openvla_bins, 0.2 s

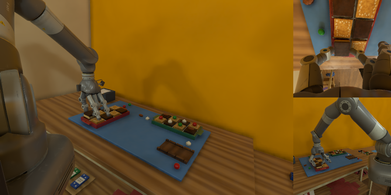R -304 71 854, -5 95 29, 81 21 -54, 47, tips 0 -37 176, 30 111 168, 0 34 178, -30 111 168. Base. Camera 437, 9 -94 -32

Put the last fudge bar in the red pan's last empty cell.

128 131 129 127 129 130 54 128 128 128 128 128 128 128 128 128 128 128 128 128 128 128
